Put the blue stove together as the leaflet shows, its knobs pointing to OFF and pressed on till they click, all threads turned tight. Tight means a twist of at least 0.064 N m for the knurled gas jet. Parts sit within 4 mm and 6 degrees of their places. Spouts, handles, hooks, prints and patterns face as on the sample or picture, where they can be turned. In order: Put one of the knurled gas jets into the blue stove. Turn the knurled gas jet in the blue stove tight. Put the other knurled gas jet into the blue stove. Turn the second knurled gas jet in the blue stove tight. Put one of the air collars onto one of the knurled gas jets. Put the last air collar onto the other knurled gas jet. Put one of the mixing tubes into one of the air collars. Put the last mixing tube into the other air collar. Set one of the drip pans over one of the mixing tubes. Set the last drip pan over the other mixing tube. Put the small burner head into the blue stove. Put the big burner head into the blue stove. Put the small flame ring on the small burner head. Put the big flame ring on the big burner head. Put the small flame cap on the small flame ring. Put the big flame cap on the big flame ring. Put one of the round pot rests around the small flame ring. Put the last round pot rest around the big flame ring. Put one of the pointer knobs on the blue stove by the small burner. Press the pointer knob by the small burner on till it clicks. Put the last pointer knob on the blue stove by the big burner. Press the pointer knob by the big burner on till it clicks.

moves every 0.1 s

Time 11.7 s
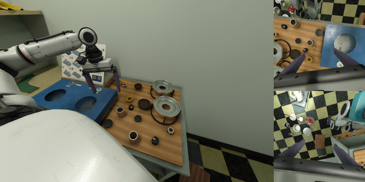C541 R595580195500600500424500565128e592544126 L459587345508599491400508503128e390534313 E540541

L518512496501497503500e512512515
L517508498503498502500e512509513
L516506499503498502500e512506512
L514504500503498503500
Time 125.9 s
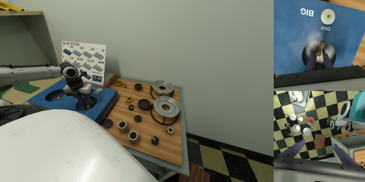C541 R595581195500600500424500565128e592544126 L422619344500600500600500503026e376530288 E540541

hold
hold
hold
hold
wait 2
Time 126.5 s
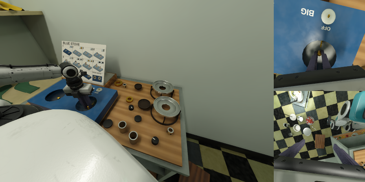C541 R595581195500600500424500565128e592544126 L422619344500600500600500503017e376530288 E540541

L501500500500515500500
L501500500500527500500e500501500
L501500500500520500500
hold
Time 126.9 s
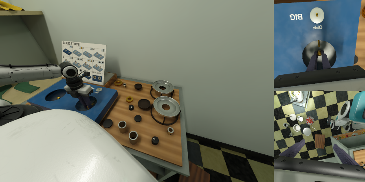C541 R595580195500600500424500565128e592544126 L422619343500600500597500477017e377530288 E540541

hold
L501500500500501499510
hold
hold
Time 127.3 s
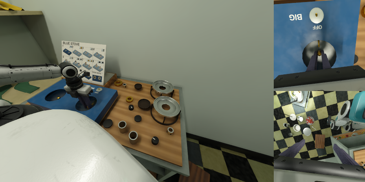C541 R595580195500600500424500565128e592543126 L422619343500600500597500477017e376530287 E540541

hold
hold
hold
L500499500
L500494500
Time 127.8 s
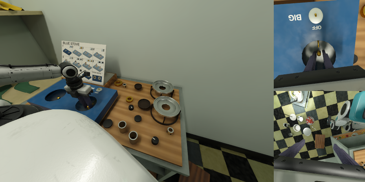C541 R595580195500600500424500565128e592543126 L422619343500600500597500476027e376530287 E540541

L500487500
L500476500
L501466502e499503497
L510467513500497500500
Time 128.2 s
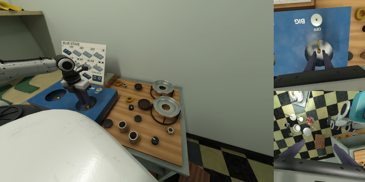C541 R595580195500600500424500565128e592544126 L422608344500600500597500476027e376531286 E540541

L522473526500493500500
L529484534499491501500
L531493538499491501520
L532498539500491500500
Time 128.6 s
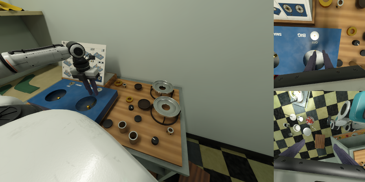C541 R595581195500600500424500565128e592544126 L434600358500600499599500488027e383534303 E540541

L532500539501491500500
L533501539501491500500
L532501539501491500500
L532501539501491500500
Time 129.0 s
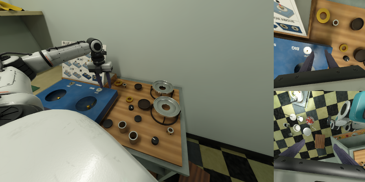C541 R595581195500600500424500565128e592544126 L449600375500600499600500502047e397540321 E540541

L532502539501490500500
L532502539501490500500
L532504539501491500500e545504525
L531507538501491500500e547500522
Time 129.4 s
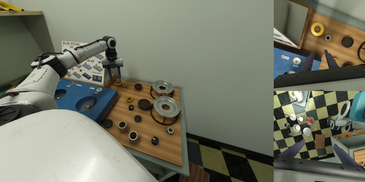C541 R595581195500600500424500565128e592544126 L464602392500600498599500517047e417544334 E540541

L529511537502492501500
L523519530502494501500
L515526520502495500500
L506523511
